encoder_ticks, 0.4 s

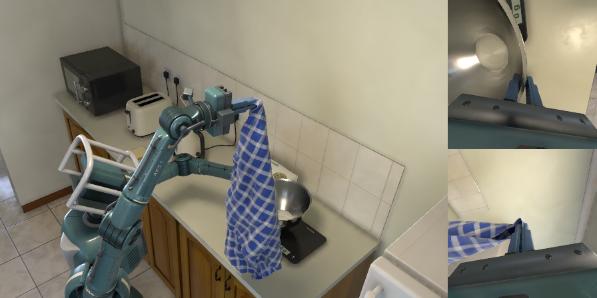R joints 161 7 -118 27 143 -57 -89, 482 -72 844, 87 49 -4, 3 2 100, 2. L joints 81 44 -69 86 68 -95 -37, 578 273 148, 27 8 -96, -93 -25 -29, 15. Torso joints 433. Camera 350 -957 1321, 6 82 -57, 100 -6 2
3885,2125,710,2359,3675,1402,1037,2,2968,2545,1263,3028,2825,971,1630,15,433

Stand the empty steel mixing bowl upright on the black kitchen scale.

3886,2126,710,2362,3675,1402,1038,0,2999,2376,1247,2810,2786,1017,1539,0,433
